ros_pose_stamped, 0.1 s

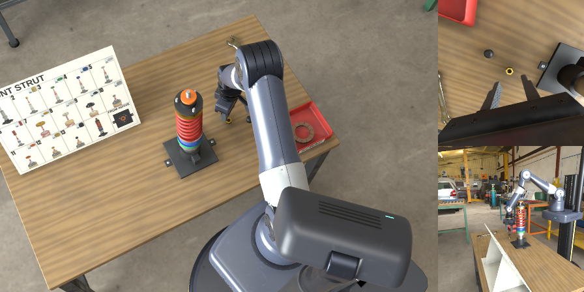R 499 -195 81, 0 0 -100, -41 91 0, 45. Base. Camera -39 360 1584, 28 -28 -92, -64 -77 4
pose: {position: {x: 0.4993, y: -0.1952, z: 0.0805}, orientation: {x: 0.208, y: -0.978, z: 0.002, w: 0.001}}
gripper: {position: 0.0448}
base: {forward: 0.0000, left: 0.0000, turn_left: 0.000}

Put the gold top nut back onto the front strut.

pose: {position: {x: 0.4965, y: -0.1990, z: 0.0558}, orientation: {x: 0.233, y: -0.972, z: 0.001, w: 0.001}}
base: {forward: 0.0000, left: 0.0001, turn_left: 0.000}
